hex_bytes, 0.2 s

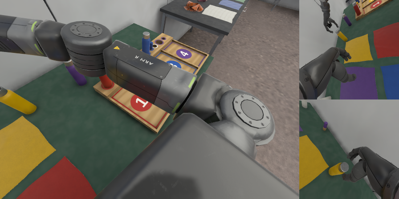R -531 330 242, 0 100 0, -98 0 17, 57, tips 15 11 124, 24 82 125, 6 83 125, -10 40 66, -21 39 59. L -565 312 -168, 0 100 0, -18 0 -98, 56, tips 14 -11 124, 24 -82 125, 7 -83 125, -10 -41 66, -22 -39 59. Base. Head -43 54. Camera 1316, 5 85 53, 100 -6 0

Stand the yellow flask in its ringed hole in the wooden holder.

8018098BF8008008007A180181F8008007EE8008007EE8008018007F2800800800800800800800800800693800800800800800800800800800800800800800800800800800800800800
